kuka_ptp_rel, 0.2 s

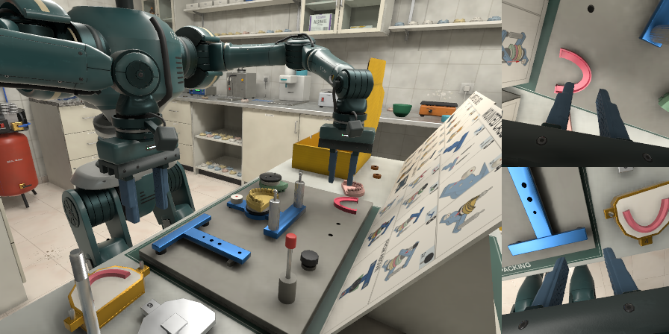R joints 94 61 -102 131 -94 82 71, 335 -217 99, 0 0 -100, -1 -100 0, 45. L joints 96 26 -109 76 -81 75 -34, 548 148 81, 0 -1 -100, -99 -16 0, 30. Torso joints 466. Base. Camera 696 -471 317, -51 79 -33, 84 54 2

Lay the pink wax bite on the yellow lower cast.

L: PTP_REL {A1 -0.42, A2 -0.14, A3 -0.12, A4 -0.20, A5 -0.22, A6 -0.37, A7 0.00}
